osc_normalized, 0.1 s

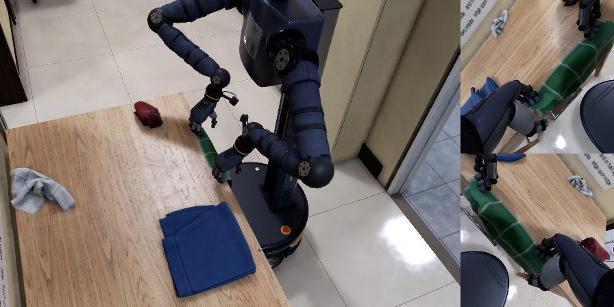R 261 -7 821, -19 -6 -98, 92 33 -20, 42, tips 15 18 124, 21 75 125, 4 75 125, -12 76 122, -27 78 109. L 244 223 821, -20 4 -98, -96 18 20, 40, tips 15 -19 124, 21 -74 125, 4 -75 125, -13 -75 121, -28 -77 109. Base. Camera 628 1166 2046, -25 -62 -74, -95 31 6

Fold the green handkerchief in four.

[0.000, 0.000, 0.000, 0.000, 0.000, 0.000, 0.12, 0.000, 0.000, 0.000, -0.009, 0.007, 0.004, 0.000, 0.000, 0.000, 0.000, 0.000, 0.000, 0.000, 0.000, 0.000, 0.000, 0.000, 0.000, 0.000, 0.000, 0.000, 0.16, 0.000, 0.000, 0.000, 0.000, 0.000, 0.000, 0.006, 0.000, 0.000, 0.000, 0.000, 0.000, 0.000, 0.000, 0.000, 0.000, 0.000, 0.000]
